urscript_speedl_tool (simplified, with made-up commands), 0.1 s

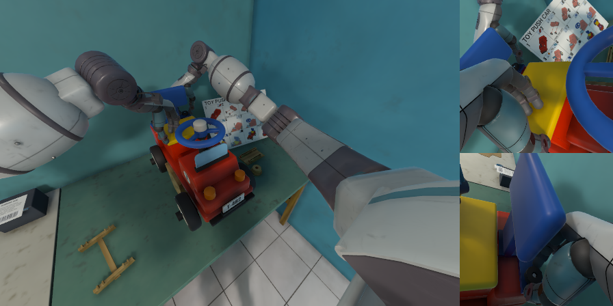R -219 334 692, 1 100 -7, -99 0 -13, 17, tips 21 32 153, 24 83 155, 9 55 88. L -220 316 465, 1 100 2, -14 2 -99, 44, tips 21 -26 153, 33 -90 155, 9 -90 155. Base. Head -36 41. Camera 1415, 0 66 75, 100 0 0

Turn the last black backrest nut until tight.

right: speedl(in_tool([0.000, 0.000, 0.000, 0.00, 0.00, 0.00]), a=5)
right: rq_move(222)
right: set_thumb([-0.069, 0.030, 0.001])
right: set_index([0.064, -0.027, -0.001])
right: set_middle([0.000, 0.000, 0.000])
left: speedl(in_tool([0.000, 0.000, 0.000, 0.00, 0.00, 0.00]), a=5)
left: rq_move(161)
left: set_thumb([0.000, 0.000, 0.000])
left: set_index([0.000, 0.000, 0.000])
left: set_middle([0.000, 0.000, 0.000])
set_base([0.000, 0.000, 0.00])
set_head([0.00, 0.00])
